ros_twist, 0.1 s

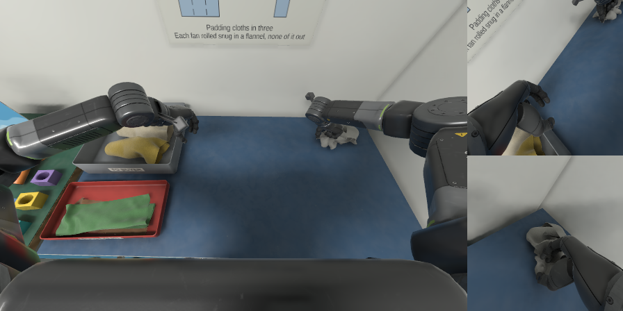R 569 -408 797, 5 -6 -100, 18 -98 7, 28, tips 15 26 124, 24 69 126, 6 69 126, -10 40 66, -21 39 59. L 440 152 952, 0 0 -100, -90 43 0, 31, tips 15 -24 124, 24 -70 125, 6 -70 125, -10 -40 66, -21 -39 59. Base. Head 0 55. Camera 80 1 1378, 54 0 -84, 0 -100 0

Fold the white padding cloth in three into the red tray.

right_twist: {linear: {x: 0.000, y: 0.000, z: 0.000}, angular: {x: 0.00, y: 0.00, z: 0.00}}
right_gripper: {position: 0.027}
right_thumb: {thumb_x: -0.001, thumb_y: 0.017, thumb_z: -0.004}
right_index: {index_x: -0.006, index_y: -0.033, index_z: 0.001}
right_middle: {middle_x: 0.001, middle_y: -0.026, middle_z: 0.004}
right_ring: {ring_x: 0.000, ring_y: 0.000, ring_z: 0.000}
right_little: {little_x: 0.000, little_y: 0.000, little_z: 0.000}
left_twist: {linear: {x: 0.000, y: 0.000, z: 0.000}, angular: {x: 0.00, y: 0.00, z: 0.00}}
left_gripper: {position: 0.031}
left_thumb: {thumb_x: 0.000, thumb_y: 0.000, thumb_z: 0.000}
left_index: {index_x: 0.000, index_y: 0.000, index_z: 0.000}
left_middle: {middle_x: 0.000, middle_y: 0.000, middle_z: 0.000}
left_ring: {ring_x: 0.000, ring_y: 0.000, ring_z: 0.000}
left_little: {little_x: 0.000, little_y: 0.000, little_z: 0.000}
cmd_vel: {linear: {x: 0.000, y: 0.000}, angular: {z: 0.00}}
head: {pan: 0.00, tilt: 0.00}
